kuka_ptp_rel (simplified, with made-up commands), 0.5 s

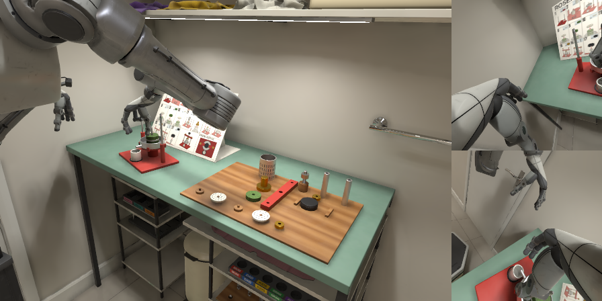R joints 45 31 -58 110 71 -66 -25, 508 27 995, 0 0 -100, -14 99 0, 60, tips 12 13 134, 25 89 136, 7 89 135, -11 43 71. L joints -7 14 -36 144 -30 -114 55, 370 238 1032, 0 0 -100, -82 -57 0, 104, tips 9 10 133, 25 -112 135, 6 -113 135, -11 -113 131. Torso joints 904. Base. Camera -316 -718 1370, 84 38 -38, 43 -90 3

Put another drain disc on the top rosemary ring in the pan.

R: PTP_REL {A1 -15.52, A2 12.94, A3 2.60, A4 15.64, A5 -14.33, A6 4.09, A7 13.57}
R: GRIP(59.5)
L: PTP_REL {A1 0.02, A2 0.02, A3 0.13, A4 -0.08, A5 0.15, A6 0.07, A7 0.00}
